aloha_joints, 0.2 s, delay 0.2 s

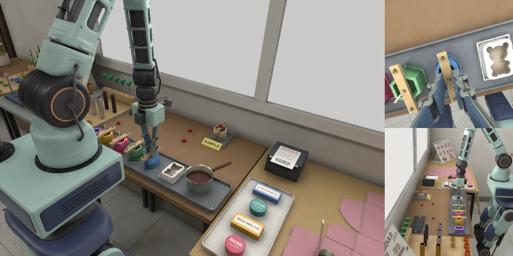R joints 4 30 10 140 -27 12 32, 332 26 72, 0 -1 -100, 0 -100 1, 15. Torso joints 421. Base. Camera -229 -519 634, 72 47 -52, 56 -83 3
[0.066, 0.527, 0.168, 2.444, -0.480, 0.201, 0.550, 0.11, 0.421, 0.000, 0.000, 0.000]

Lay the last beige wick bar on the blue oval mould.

[0.069, 0.522, 0.174, 2.443, -0.476, 0.207, 0.549, 0.23, 0.421, 0.000, 0.000, 0.000]
